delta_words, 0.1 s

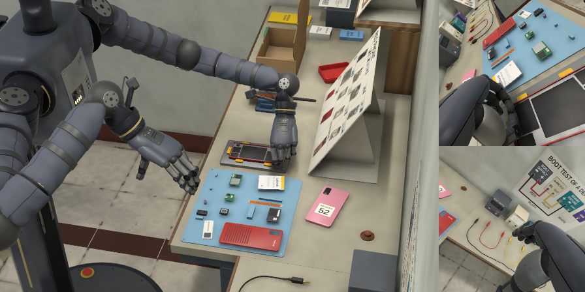R -145 973 1154, 0 100 0, 97 0 -23, 96, tips 15 -12 123, 21 106 124, 4 106 125, -13 107 122, -28 104 102. L 117 1326 1638, 0 100 0, 15 0 99, 0, tips 17 -35 106, 19 -54 108, 6 -44 68, -10 -41 60, -21 -40 55. Base. Camera 1339, -2 61 79, 100 4 0

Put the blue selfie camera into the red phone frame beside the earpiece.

R right 0 L right 0 open 4t500503500i500496500m500500500r500500500l500500500 B500500500
